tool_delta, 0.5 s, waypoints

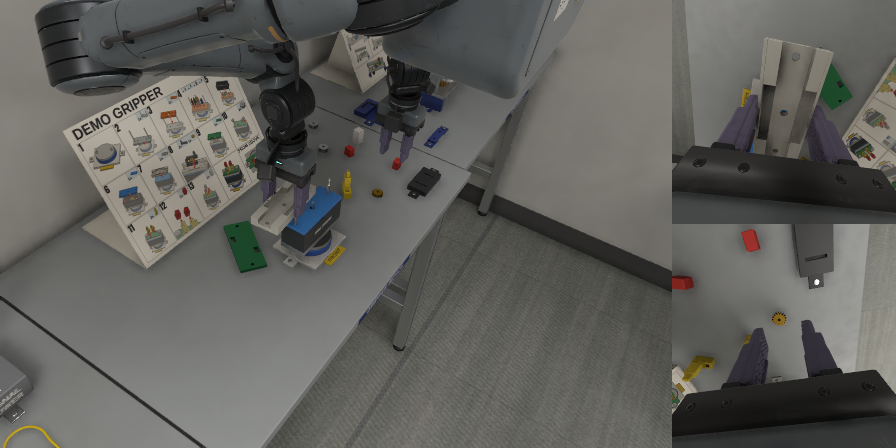R 195 737 1017, 1 100 0, 84 -1 -54, 40. L -38 678 757, 0 100 0, -88 0 47, 55. Base. Camera 858, 6 69 72, 100 -8 0

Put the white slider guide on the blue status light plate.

R500499500501501500500 L413488509500500508491 B500500500
